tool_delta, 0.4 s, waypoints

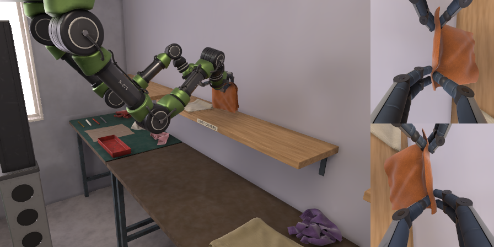R 202 266 1334, 51 29 81, 27 -95 18, 0, tips 0 -6 146, 12 10 148, -12 10 148. L 135 264 1430, 94 30 16, -27 95 -18, 0, tips 0 9 146, 12 -8 148, -12 -5 147. Base. Camera 1607, 0 33 94, 100 0 0

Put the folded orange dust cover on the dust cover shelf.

R460500593519500508500t500527485i500479490m500480490 L459500592481499493500t500475486i500521490m500520490
